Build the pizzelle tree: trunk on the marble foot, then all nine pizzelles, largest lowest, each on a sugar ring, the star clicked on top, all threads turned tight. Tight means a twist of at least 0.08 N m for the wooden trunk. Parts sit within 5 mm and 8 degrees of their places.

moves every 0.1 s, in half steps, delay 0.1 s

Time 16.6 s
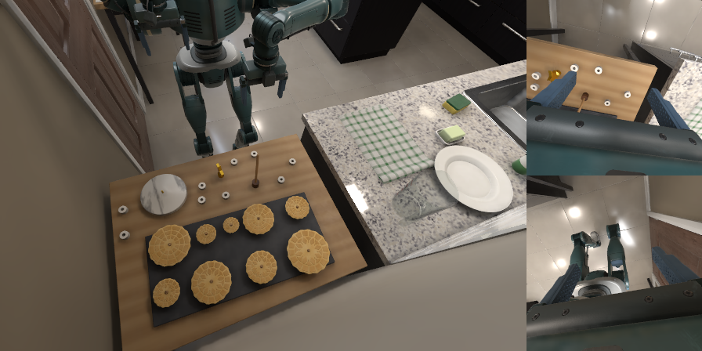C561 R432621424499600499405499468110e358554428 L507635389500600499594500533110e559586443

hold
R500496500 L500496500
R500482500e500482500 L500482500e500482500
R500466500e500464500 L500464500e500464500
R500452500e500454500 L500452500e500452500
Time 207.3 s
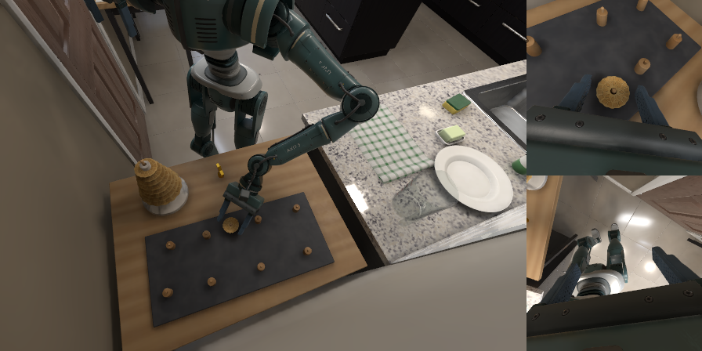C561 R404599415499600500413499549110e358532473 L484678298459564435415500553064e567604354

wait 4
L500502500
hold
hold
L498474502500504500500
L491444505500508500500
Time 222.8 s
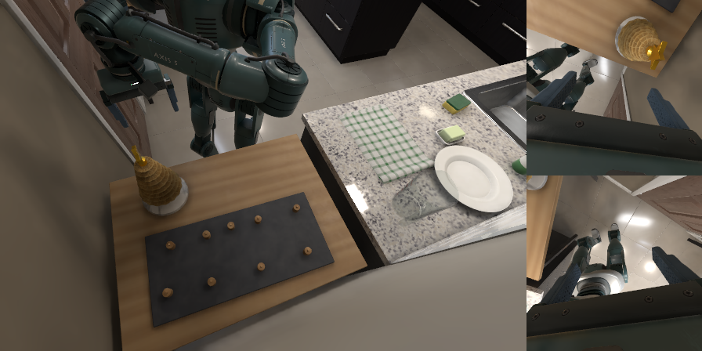C561 R404599415499600500413499549110e358533473 L439611346500600500412500453110e511572331

L498500500
hold
hold
hold
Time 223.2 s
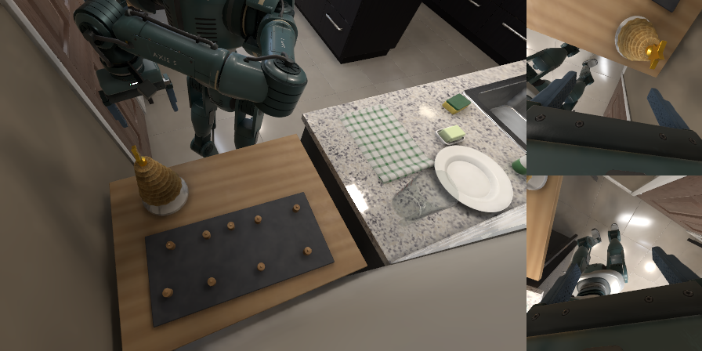C561 R404599415499600500413499549110e358533473 L439611346500600500412500453110e511572331

hold
hold
hold
hold
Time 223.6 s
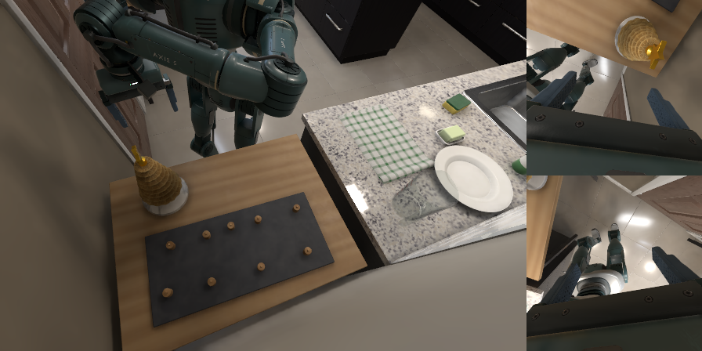C561 R404599415499600500413499549110e358533473 L439611346500600500412500453110e511572331

done
